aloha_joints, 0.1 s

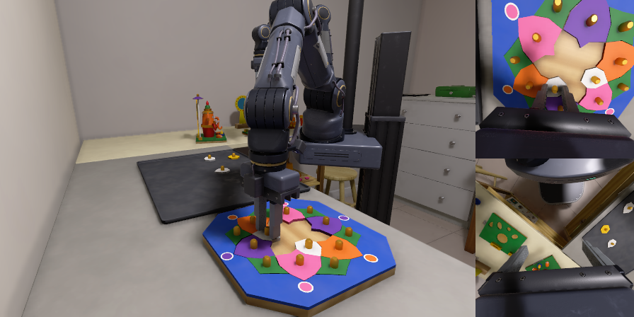R joints -30 10 4 107 -18 75 40, 342 -90 281, 0 0 -100, 0 100 0, 110. L joints 67 38 -23 71 14 54 -35, 146 723 35, 0 0 -100, -81 59 0, 28. Torso joints 510. Base. Camera 56 1183 304, 29 -92 -27, -95 -30 -2
[1.168, 0.663, -0.396, 1.246, 0.244, 0.934, -0.613, 0.25, -0.521, 0.177, 0.073, 1.864, -0.311, 1.316, 0.706, 1.00, 0.510, 0.000, 0.000, 0.000]

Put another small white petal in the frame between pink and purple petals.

[1.165, 0.651, -0.399, 1.247, 0.240, 0.944, -0.612, 0.25, -0.521, 0.177, 0.073, 1.864, -0.311, 1.316, 0.706, 1.00, 0.510, 0.000, 0.000, 0.000]
